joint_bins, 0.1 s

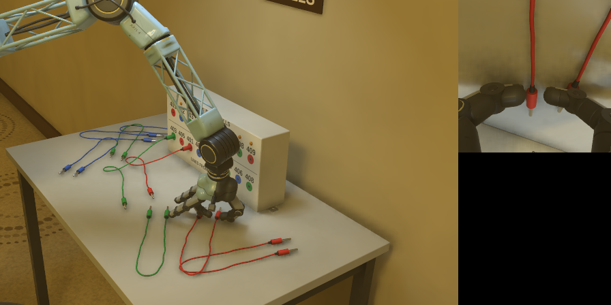R joints 20 65 -20 83 -130 -47 -31, 727 -335 13, 10 26 -96, -81 59 7, 20, tips 0 -23 158, 30 125 157, 0 21 160, -30 123 159. Torso joints 664. Base. Camera 136 -1589 888, 40 81 -43, 90 -43 3

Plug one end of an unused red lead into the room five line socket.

128 129 128 127 128 128 128 33 128 128 128 128 128 128 128 128 128 128 128 128 128 128 128 128
